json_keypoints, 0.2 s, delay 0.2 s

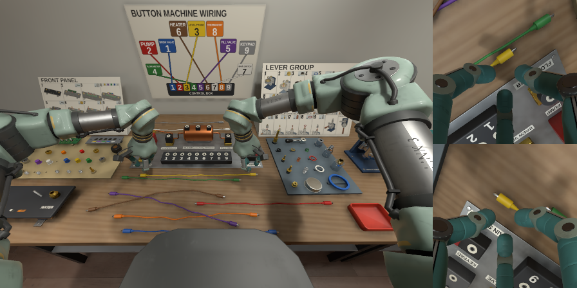R 502 -134 77, 0 -30 -96, -3 95 -30, 24, tips 0 -20 146, 17 10 147, -17 10 147. L 497 289 77, 0 30 -96, 1 96 30, 23, tips 0 20 147, 17 -10 146, -17 -10 146. Base. Head 0 42. Camera 112 1 547, 73 0 -68, 0 -100 0
{"right": {"points": [501.4, -98.7, 191.9, 502.3, -155.1, 83.7, 501.0, -113.3, 70.8], "thumb": [0.0, -19.8, 146.4], "index": [17.2, 10.0, 146.6], "middle": [-17.2, 10.0, 146.6]}, "left": {"points": [497.7, 253.9, 191.4, 497.4, 310.2, 83.2, 497.0, 268.8, 70.3], "thumb": [0.0, 20.2, 146.5], "index": [16.7, -10.0, 146.3], "middle": [-16.7, -9.8, 146.3]}, "base": [0.0, 0.0, 0.000], "head": [0.001, 0.741]}

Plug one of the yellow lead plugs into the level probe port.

{"right": {"points": [504.1, -98.2, 187.6, 506.2, -154.4, 79.4, 504.7, -112.8, 66.5], "thumb": [0.0, -19.9, 146.7], "index": [17.0, 9.9, 147.1], "middle": [-17.0, 9.8, 147.1]}, "left": {"points": [500.9, 255.1, 187.2, 501.4, 311.3, 78.9, 500.9, 269.8, 66.1], "thumb": [0.0, 20.1, 146.5], "index": [16.0, -9.7, 146.3], "middle": [-16.1, -9.5, 146.3]}}
